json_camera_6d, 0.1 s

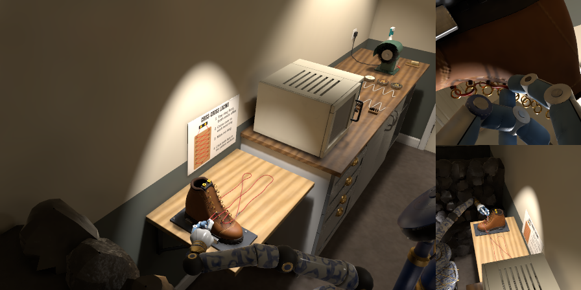R -45 322 1564, 16 -37 92, -42 -87 -27, 14, tips 0 27 98, 8 4 146, -8 4 146. Base. Camera 2038, 5 -84 -54
{"arm": {"position": [-0.045, 0.322, 1.564], "rotation": [-0.893, 0.339, 0.295, -0.419, -0.866, -0.274], "gripper": 0.014, "thumb": [0.000, 0.027, 0.098], "index": [0.008, 0.004, 0.146], "middle": [-0.008, 0.004, 0.146]}, "base": [0.000, 0.000, 0.000]}

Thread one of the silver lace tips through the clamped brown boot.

{"arm": {"position": [-0.045, 0.322, 1.564], "rotation": [-0.893, 0.340, 0.295, -0.420, -0.865, -0.274], "gripper": 0.012, "thumb": [0.000, 0.027, 0.099], "index": [0.009, 0.005, 0.146], "middle": [-0.009, 0.005, 0.146]}, "base": [0.000, 0.000, 0.000]}
